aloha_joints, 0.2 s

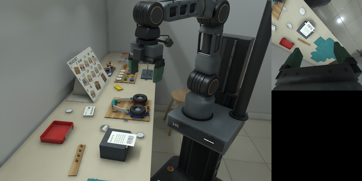R joints 10 -1 96 0 84 -10, 425 -66 387, 0 0 -100, 0 100 0, 94. Torso joints 503. Base. Camera 900 310 621, -68 -59 -44, -67 74 3
[0.179, -0.014, 1.684, 0.000, 1.472, -0.179, 1.00, 0.503, 0.000, 0.000, 0.000]

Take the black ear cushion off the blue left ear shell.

[0.213, -0.047, 1.720, 0.000, 1.469, -0.230, 0.57, 0.503, 0.000, 0.000, 0.000]
